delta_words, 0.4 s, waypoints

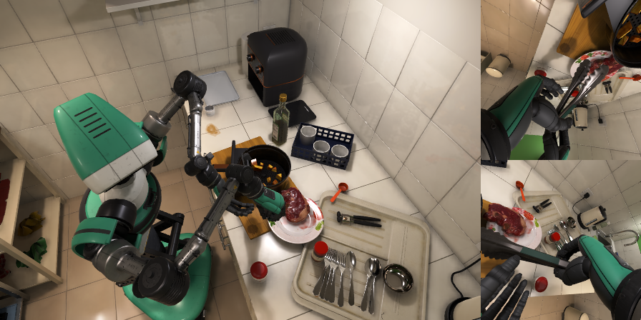R 61 862 470, -8 98 -17, 100 8 -3, 9, tips 14 33 124, 23 59 125, 6 57 124, -10 43 55, -22 42 51. L 6 875 547, 98 11 -14, 15 -93 33, 58, tips 15 -10 124, 21 -83 126, 4 -84 126, -12 -84 121, -27 -86 109. Base. Camera 1123, -3 77 63, 100 4 0

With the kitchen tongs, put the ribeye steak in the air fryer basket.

R away 1 tipaway 0 close 9t505522492i497485493m500493497r500500500l500500500 L left 19 up 2 away 3 tipaway 0 open 1t500501500i500500500m500500500r500499500l500500500 B500500500
